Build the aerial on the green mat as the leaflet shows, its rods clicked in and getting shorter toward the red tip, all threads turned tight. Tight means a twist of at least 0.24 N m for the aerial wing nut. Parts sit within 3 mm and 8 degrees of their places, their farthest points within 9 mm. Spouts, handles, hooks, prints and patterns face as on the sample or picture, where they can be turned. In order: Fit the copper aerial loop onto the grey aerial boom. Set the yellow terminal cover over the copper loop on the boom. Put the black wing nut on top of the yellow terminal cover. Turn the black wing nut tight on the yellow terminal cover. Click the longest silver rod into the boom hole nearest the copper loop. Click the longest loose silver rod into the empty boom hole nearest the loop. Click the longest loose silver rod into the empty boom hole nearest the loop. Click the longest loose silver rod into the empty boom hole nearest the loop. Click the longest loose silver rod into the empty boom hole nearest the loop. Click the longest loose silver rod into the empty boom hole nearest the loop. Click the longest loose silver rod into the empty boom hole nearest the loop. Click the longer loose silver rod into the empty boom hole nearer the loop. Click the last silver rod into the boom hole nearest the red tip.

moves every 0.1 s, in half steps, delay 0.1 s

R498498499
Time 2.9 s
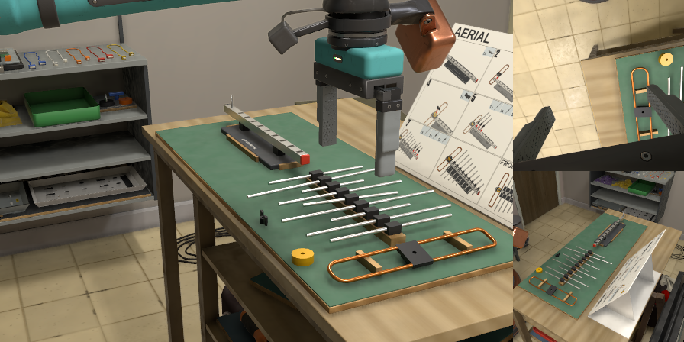C521 R527568440500600500458500591110

E490509
E466533
E431566
E398597
E376618
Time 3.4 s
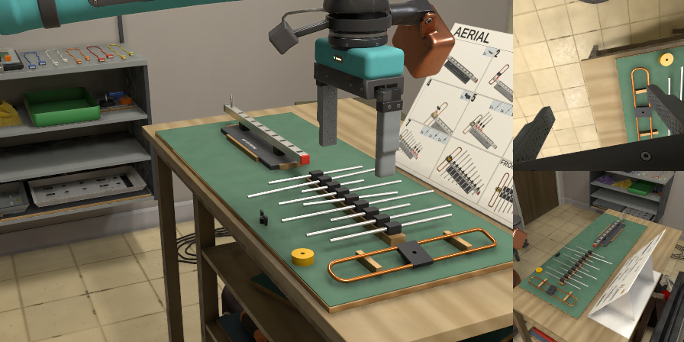C521 R527568440500600500458500591110

E372622
E386608
E417578
hold
hold
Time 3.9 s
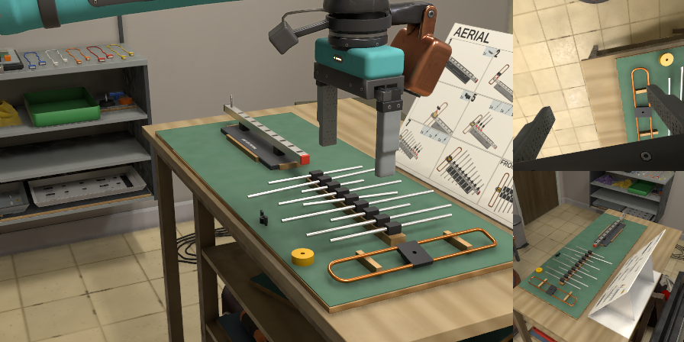C521 R527568440500600500458500591110

hold
hold
hold
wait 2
R504506511502500496460
R513514524504500491460
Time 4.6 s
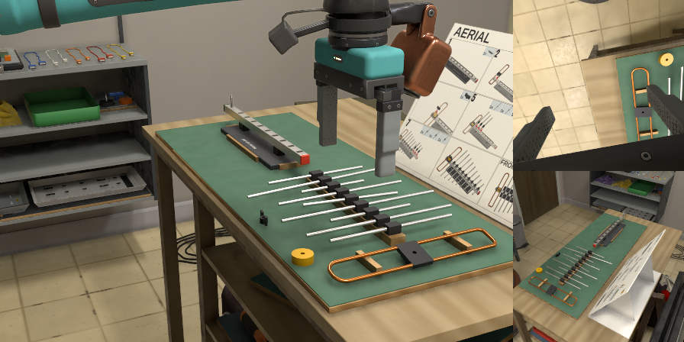C521 R527568440500600500458500591110

R528532548508502484467
R543546568510502478500
R555562587513502473500
R565570600513502466500
R568576607515504463500
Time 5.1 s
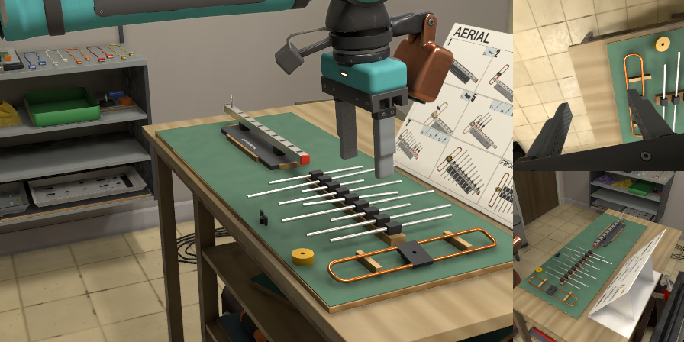C521 R533574448509599504459500591066

R571576611517504462500
R570578610516504463500
R568578604517502466500
R561580591515502470500
R551580574513502475500
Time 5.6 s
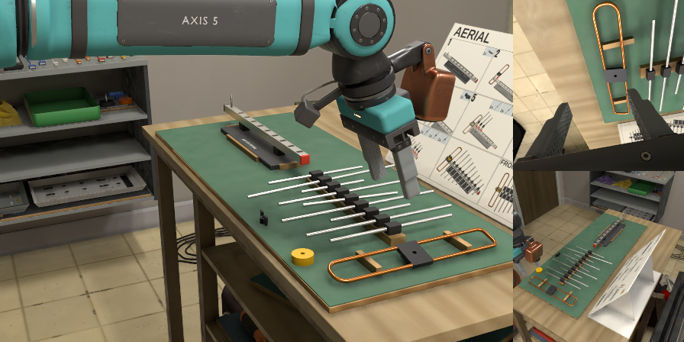C521 R546588468531594512461501592066

R541580556509502480500
R533578540506500485500
R523568527504500491500
R515554515
R508536508
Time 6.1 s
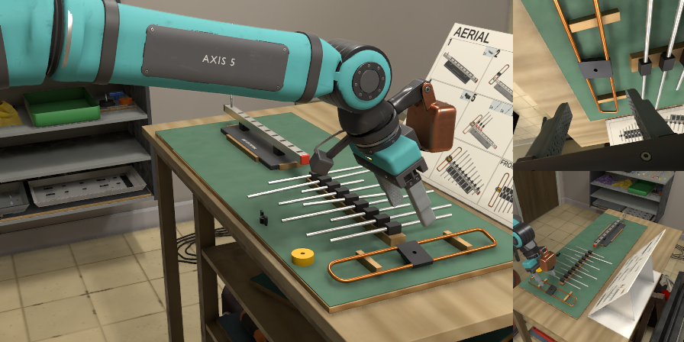C521 R555603479543589517462500592066

hold
R500506500
hold
hold
hold
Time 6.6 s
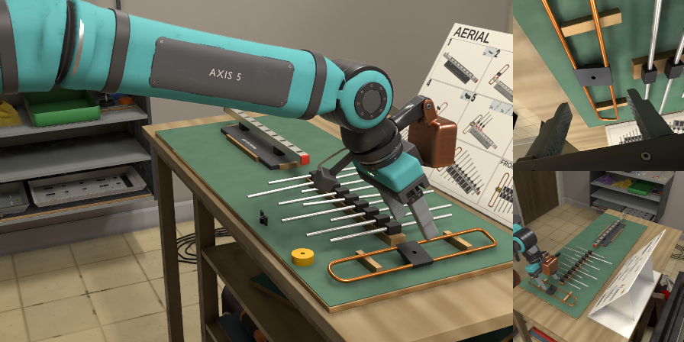C521 R556608480544588518462500592066

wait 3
R496496498
hold
hold
R501502498509500504492
R504510495520500508500
R508522492531500513500
R508528490537498515500
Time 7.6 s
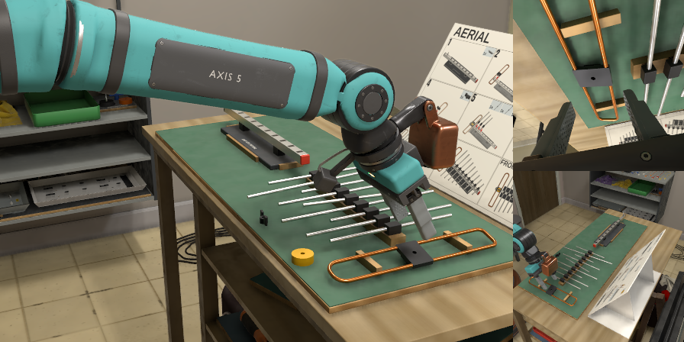C521 R556609480542588521462497592058

R506536496532500511500
R502542501523500507500
R498540506
R496534505506500502500
R497522503
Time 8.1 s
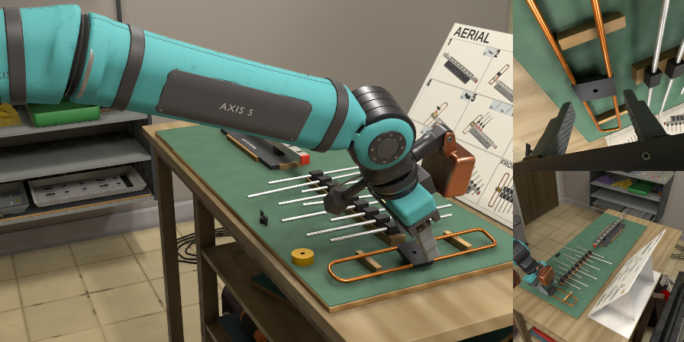C521 R557616480536586537463477590058

hold
hold
hold
hold
R497498501500500500460
R497498501500500500460
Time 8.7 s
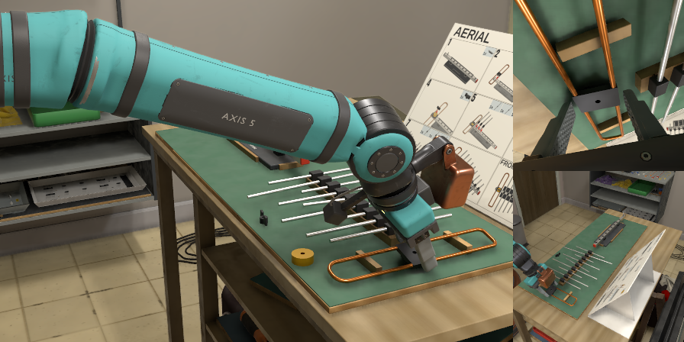C521 R557619480536586538463476590058

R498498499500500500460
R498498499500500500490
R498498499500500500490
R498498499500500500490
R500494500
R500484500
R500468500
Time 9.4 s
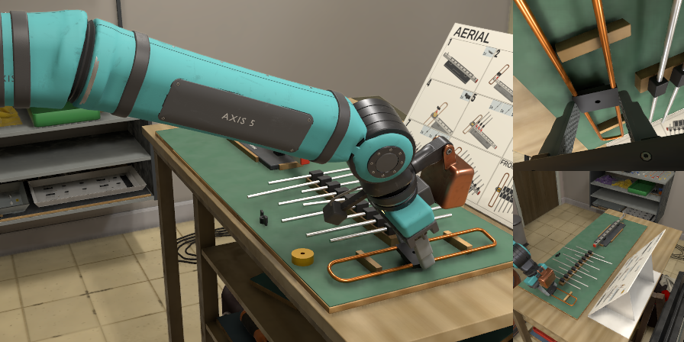C521 R557619480535586538463476590047

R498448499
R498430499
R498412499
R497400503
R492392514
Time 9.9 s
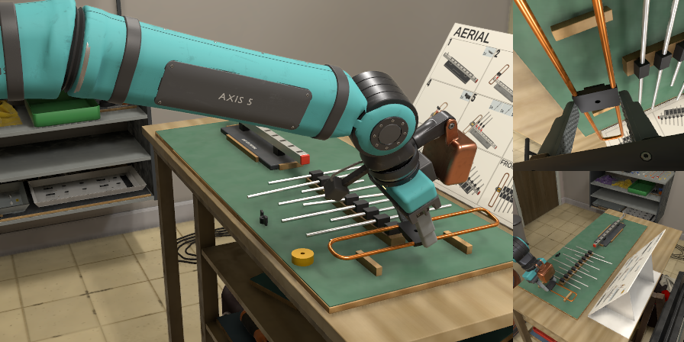C521 R557608480535586538463476590049

R484396532
R473420560
R464448582
R463474584
R468488571
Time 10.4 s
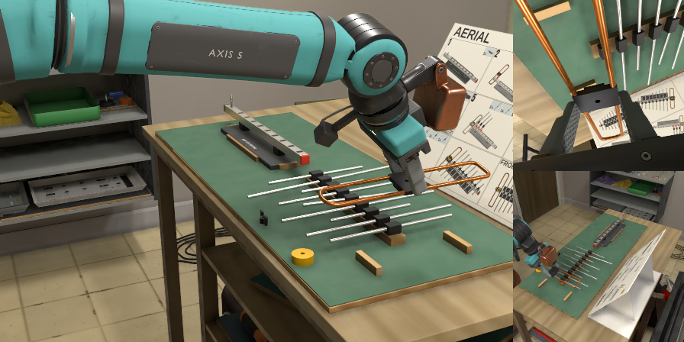C521 R553593489536586537463476590047

R479494545
R488496523
hold
hold
hold
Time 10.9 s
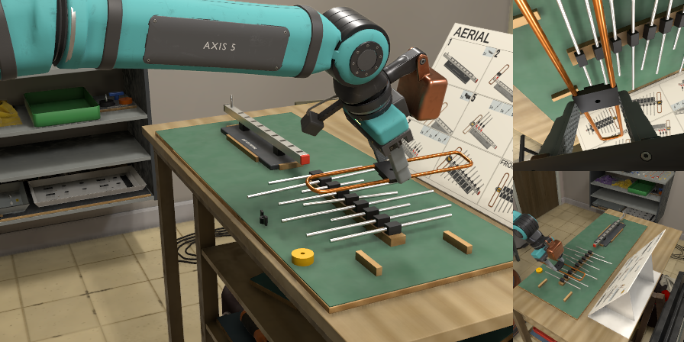C521 R550592496535586537463476590047

hold
B500502500
B501510500
B501521500
B502533500
B502543500
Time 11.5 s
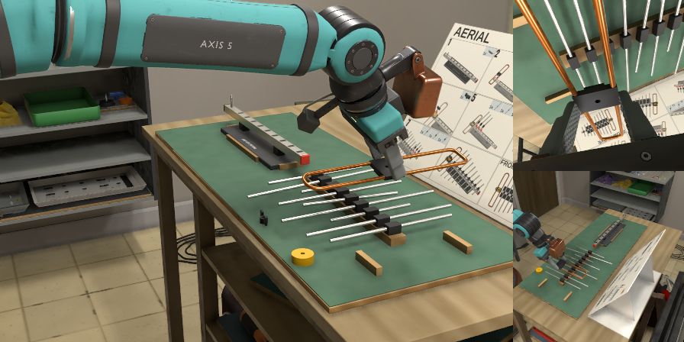C521 R549592501535586538463476590047

B503552500
B503560501
B504566501
B504570501
B504572500
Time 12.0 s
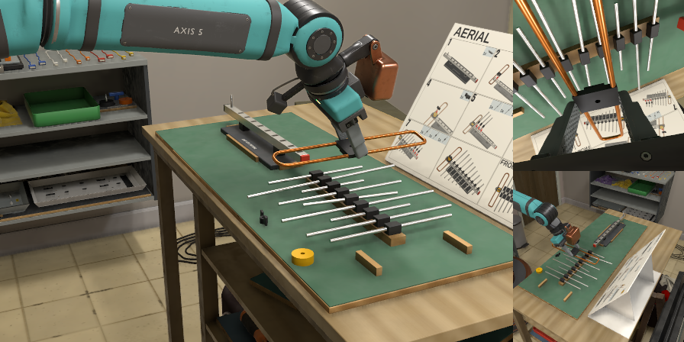C521 R538592528535586538463476590047

B504572500
B504570500
B504566501
B504561501
B503554501
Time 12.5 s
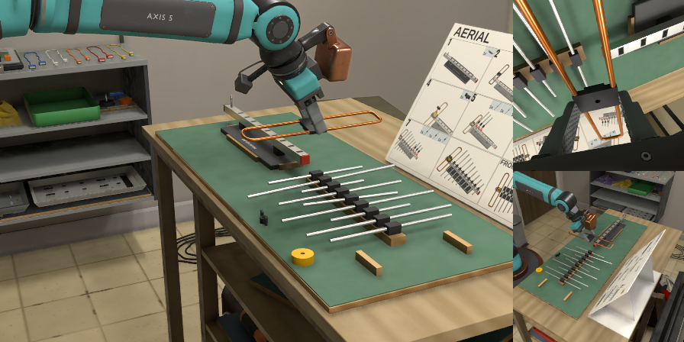C521 R524592561535586538462476590047

B502545500
B502534500
B502523500
B501512500
hold
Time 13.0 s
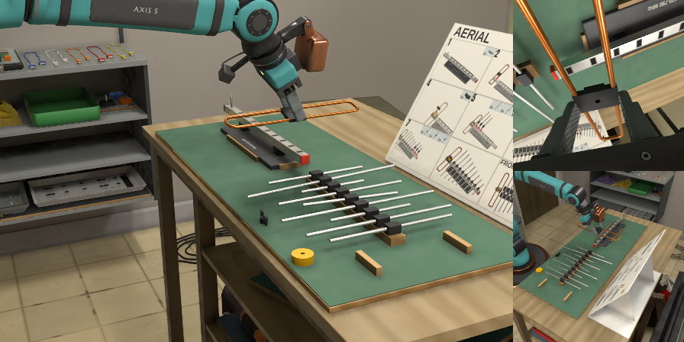C521 R518592579535586537462476590047

hold
hold
hold
R492498514498500499500
R484498532496500498500
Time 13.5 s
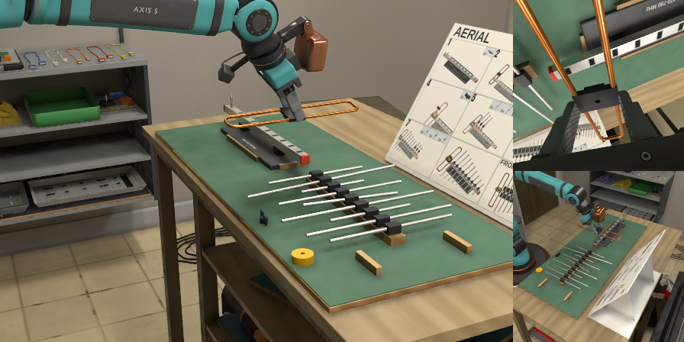C521 R518592579535586538462476590047

R472498566494500498500
R460498596491500496500
R449498622489500495500
R443498637489500495500
R440498644488500493500
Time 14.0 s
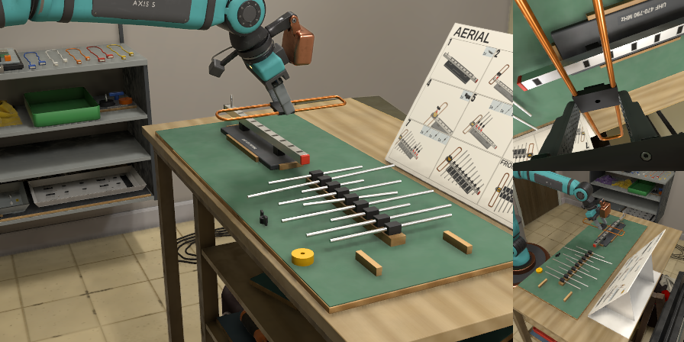C521 R512592593537587533462482591047

R439498646488500493500
R439498648488500493500
R439496648487500495500
R439496648487500495500
R439496648487500495500
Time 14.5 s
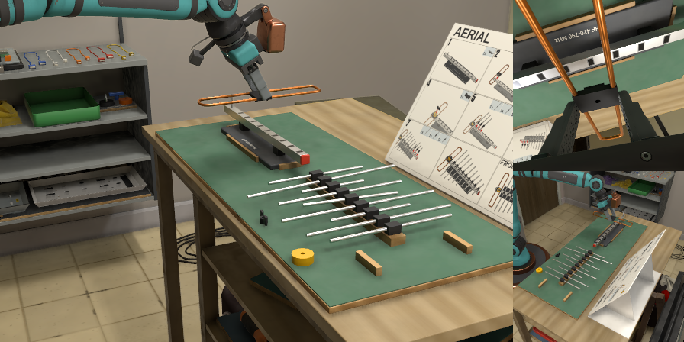C521 R501592621541588525462491592047

R440498646489500495500
R441498642489500495500
R445498633
R449500620495500496500
R457508599
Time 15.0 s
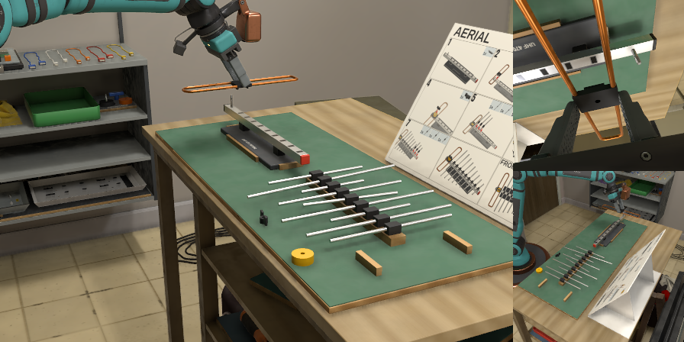C521 R490593648543588518462499592047

R466520579
R477530551500500500500
R487534527
R494526508
hold
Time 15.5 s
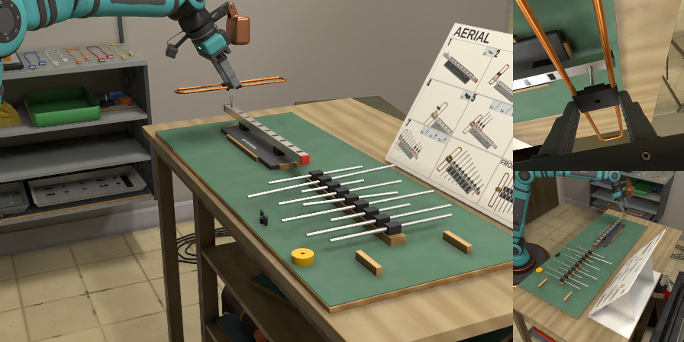C521 R485597661544588518462501593047

hold
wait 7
R500496496
hold
hold
R499498493
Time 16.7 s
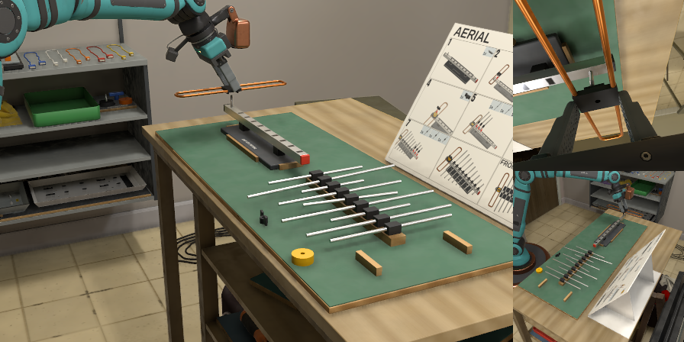C521 R485599661544588518462500593047

R498500488
hold
hold
hold
hold
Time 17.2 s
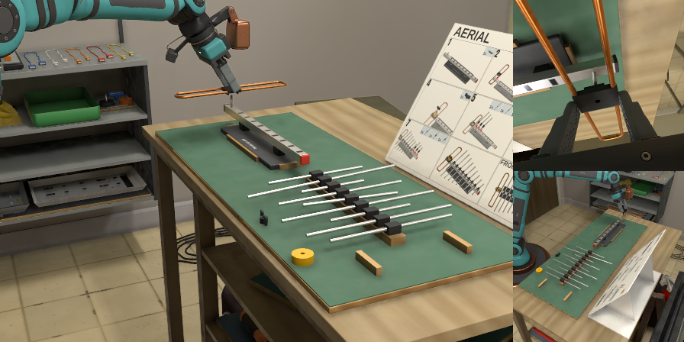C521 R485599660544588518462500593047

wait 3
R499504497
R499510497
R499520497
R499526497
R499532497
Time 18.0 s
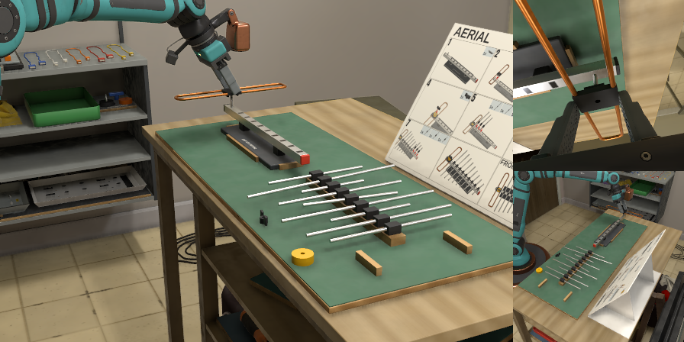C521 R485601660544588518462500593047

R499536497
R499536497
R499530497
R499518497
R499508497
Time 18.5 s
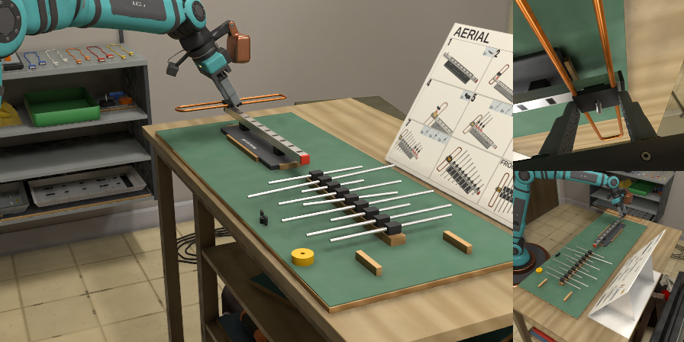C521 R485608660544588518462500593047

R499502497
hold
hold
R499498497500500500510
hold
hold
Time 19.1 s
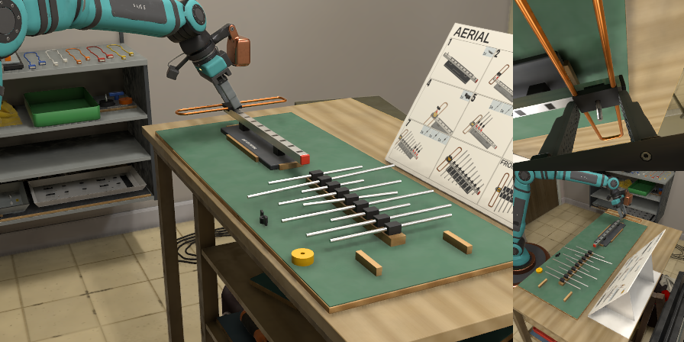C521 R485609660544588518462500593049

hold
R499488497
R499474497
R499456497
R500440496
R504434476500502500500
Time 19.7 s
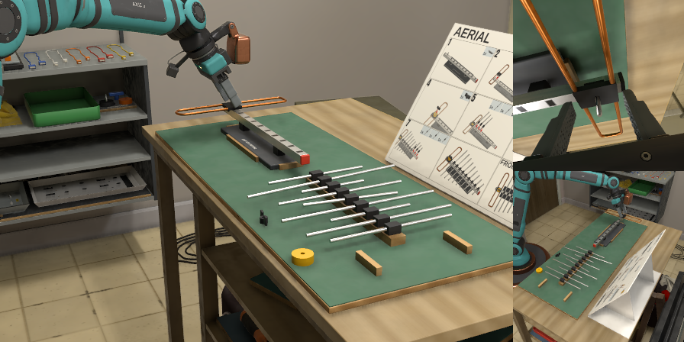C521 R485607660544588518462500593057

R510442439500504500500
R517456401502508501500
R523472369502510501500
R525484349499510502500
R528492340499510502500
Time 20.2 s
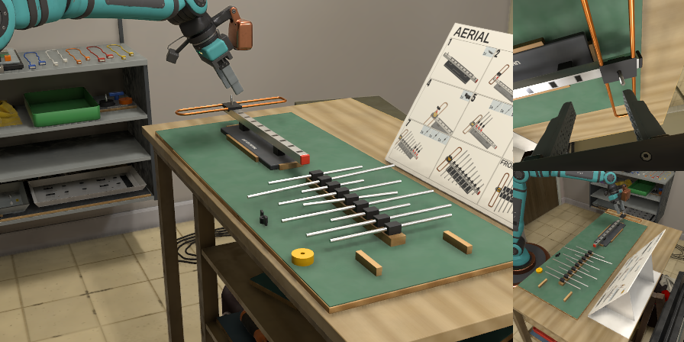C521 R487598649544588517465500594057

R529496336499512502500
R527496336500512500500
R527496336500512500500
R527496334498512499500
R528498335498512501500
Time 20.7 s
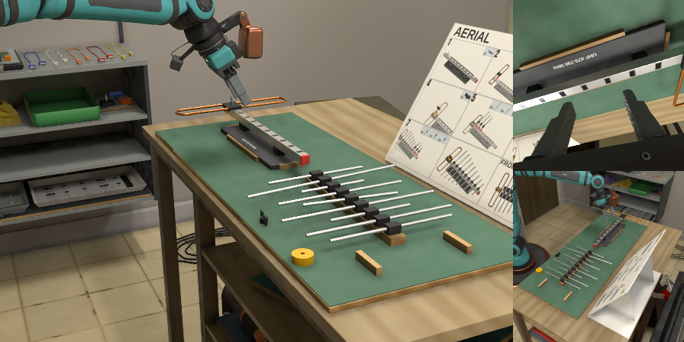C521 R492597619544588514471499596057

R528498335498512501500
R527498335499512502500
R527498336500512500500
R526498336500512500500
R528498334498512500500
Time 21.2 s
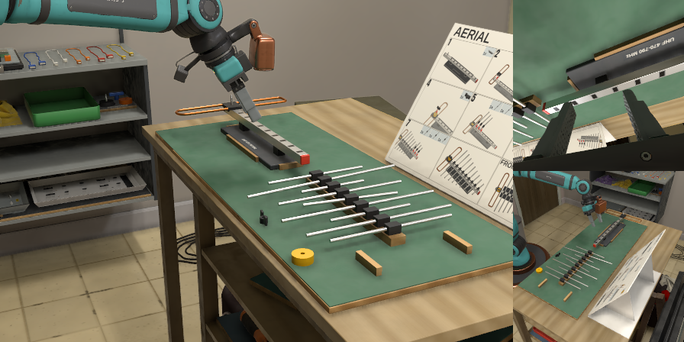C521 R498597589544589511479499598057

R527498336498512502500
R529498336498512502500
R526498336498512502500
R528498336498512500500
R527496336498512500500
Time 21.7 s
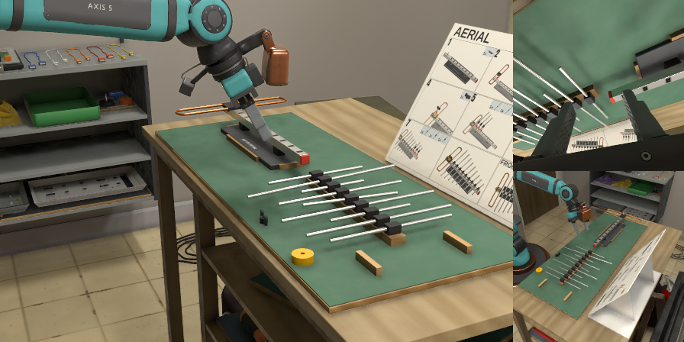C521 R503597558544589507486499599057

R527496336500512500500
R528496336500512500500
R526498336500512500500
R527498336498512500500
R527498335498512502500
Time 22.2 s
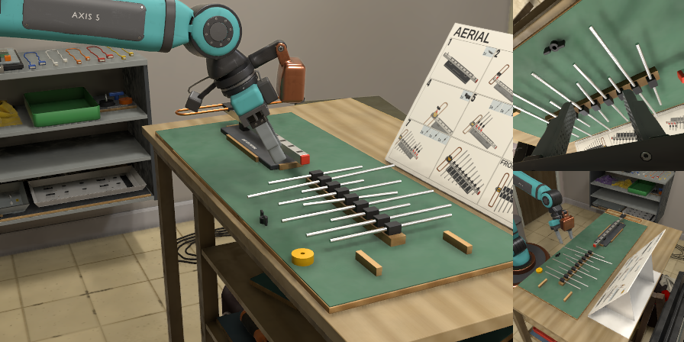C521 R509597528544589504493499600057

R529498337498512502500
R528498339498512502500
R525506351498512500500
R523518368498510500500
R517532396498508500500
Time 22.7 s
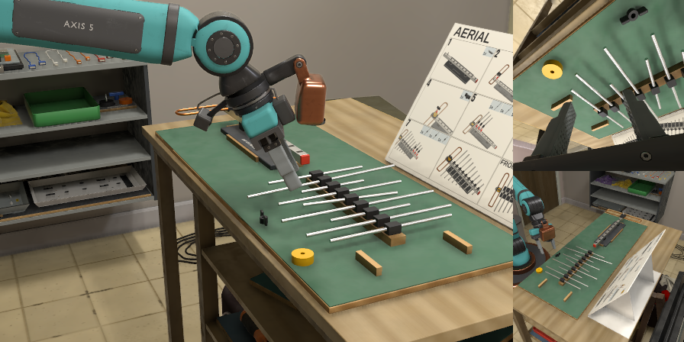C521 R514597498544590500501499600057

R512542426
R507548454
R503550472
R501550486
R500548492500502500500
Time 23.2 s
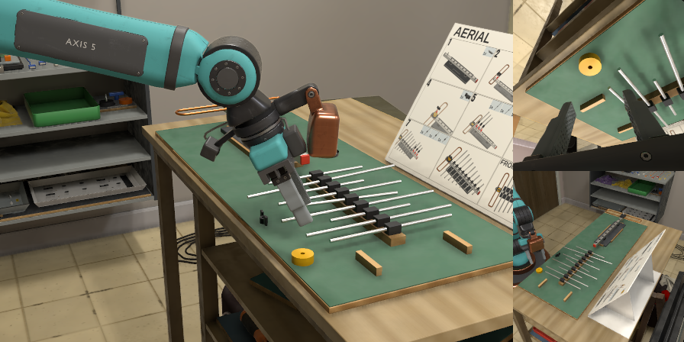C521 R517605483544590499504500600057

R500538496
R498524498
R498510500
hold
hold
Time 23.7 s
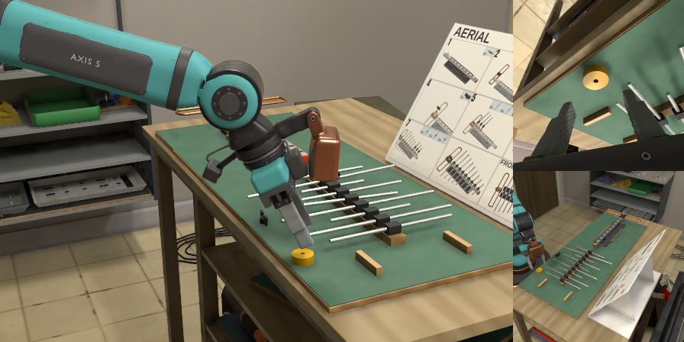C521 R517612482543590498505500600057

hold
hold
hold
R496498504
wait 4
R498510500500500500485
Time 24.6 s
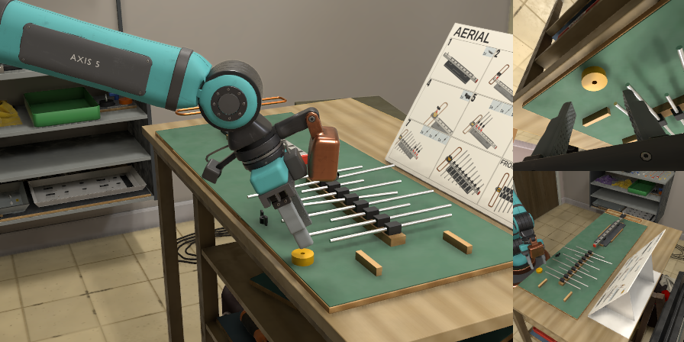C521 R517612483543590498505500600057

R500520498
R500534498
R500540498
R498540500
R498532500
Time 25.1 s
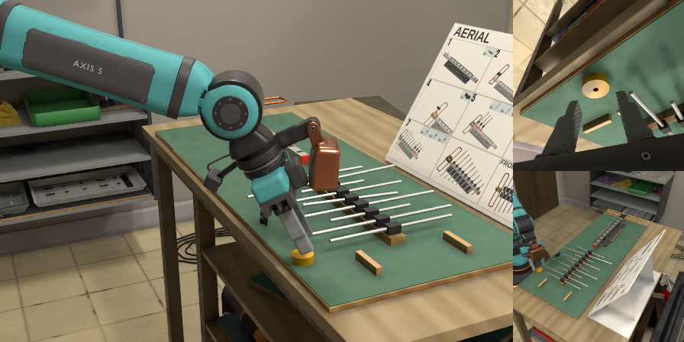C521 R517616482543590498505500600042

R498522500
hold
hold
hold
hold
